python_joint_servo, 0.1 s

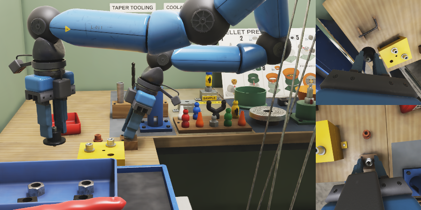R joints 3 -16 109 0 -69 -1, 425 -230 47, 40 -1 -92, -3 -100 0, 35. L joints -23 40 54 0 -94 155, 618 -7 139, 0 0 -100, -74 -68 0, 29. Torso joints 817. Base. Camera 576 906 438, -19 -94 -27, -98 20 0
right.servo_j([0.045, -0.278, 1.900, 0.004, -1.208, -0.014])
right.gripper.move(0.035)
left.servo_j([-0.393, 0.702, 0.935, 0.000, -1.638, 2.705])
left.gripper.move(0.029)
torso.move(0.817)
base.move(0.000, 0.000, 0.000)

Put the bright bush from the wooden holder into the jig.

right.gripper.move(0.003)
left.servo_j([-0.393, 0.702, 0.937, 0.000, -1.640, 2.705])
left.gripper.move(0.000)
